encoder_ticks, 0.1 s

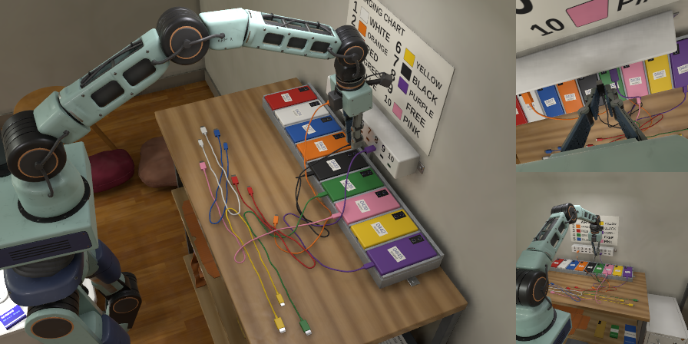R joints -9 58 -15 52 15 62 -10, 740 33 184, 17 2 -98, 10 -100 0, 15. Torso joints 437. Base. Camera 240 -873 1087, 19 68 -71, 96 -28 -1
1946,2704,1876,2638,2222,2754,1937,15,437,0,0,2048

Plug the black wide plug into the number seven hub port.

1948,2712,1876,2621,2221,2762,1939,0,437,0,0,2048
